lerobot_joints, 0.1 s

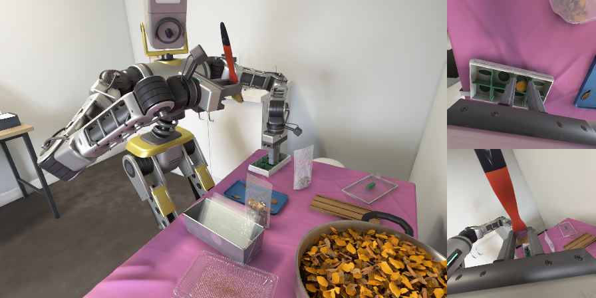R joints 53 51 -30 103 136 -61 -35, 443 -119 396, 6 100 -7, 96 -8 -25, 25. L joints 65 54 -83 116 71 -85 62, 376 207 44, 0 0 -100, 1 -100 0, 23. Torso joints 351. Base. Camera 845 -591 520, -62 66 -42, 74 67 -4
{"right_j1.pos": 53.5, "right_j2.pos": 51.5, "right_j3.pos": -30.1, "right_j4.pos": 102.6, "right_j5.pos": 136.2, "right_j6.pos": -61.4, "right_j7.pos": -35.2, "right_grip.pos": 23, "left_j1.pos": 64.8, "left_j2.pos": 53.8, "left_j3.pos": -82.6, "left_j4.pos": 115.6, "left_j5.pos": 71.2, "left_j6.pos": -84.6, "left_j7.pos": 62.4, "left_grip.pos": 21, "t1.pos": 351.5, "forward.pos": 0.0, "left.pos": 0.0, "turn_left.pos": 0.0}

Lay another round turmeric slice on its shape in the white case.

{"right_j1.pos": 53.5, "right_j2.pos": 51.5, "right_j3.pos": -30.1, "right_j4.pos": 102.6, "right_j5.pos": 136.2, "right_j6.pos": -61.4, "right_j7.pos": -35.2, "right_grip.pos": 14, "left_j1.pos": 64.2, "left_j2.pos": 53.7, "left_j3.pos": -82.8, "left_j4.pos": 115.2, "left_j5.pos": 70.6, "left_j6.pos": -84.0, "left_j7.pos": 62.3, "left_grip.pos": 20, "t1.pos": 351.5, "forward.pos": 0.1, "left.pos": 0.0, "turn_left.pos": 0.0}
